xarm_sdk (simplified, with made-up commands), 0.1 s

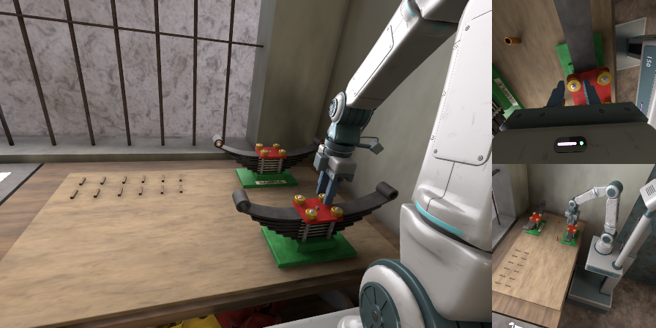R 403 -105 146, 0 0 -100, -99 15 0, 36. Base. Camera -32 256 462, 86 -27 -44, -25 -96 11
arm.set_servo_cartesian([403.3, -104.6, 145.8, -179.9, -0.2, -98.8])
arm.set_gripper_position(281)
base.move(0.0, 0.0, 0.0)

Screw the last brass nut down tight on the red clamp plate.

arm.set_servo_cartesian([403.3, -104.6, 148.3, -179.9, -0.2, -99.1])
